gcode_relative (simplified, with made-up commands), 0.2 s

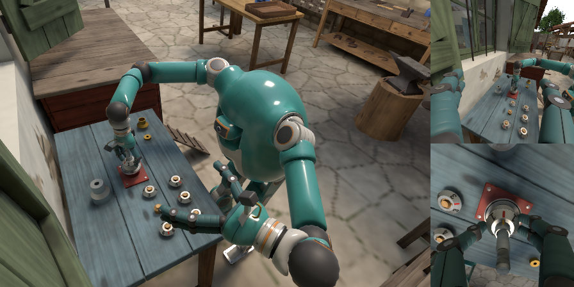R 510 -136 87, 0 1 -100, 45 -90 -1, 51, tips 0 -35 146, 12 34 146, -12 33 146. L 471 359 452, 35 -93 -7, -93 -36 2, 126, tips 0 75 145, 12 -74 147, -12 -74 147. Base. Camera 612 625 852, -41 -61 -68, -86 51 6

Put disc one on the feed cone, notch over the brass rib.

T1 G91 G1 X-0.5 Y0.1 Z-11.5 A0.0 B0.0 C0.0 S36.2
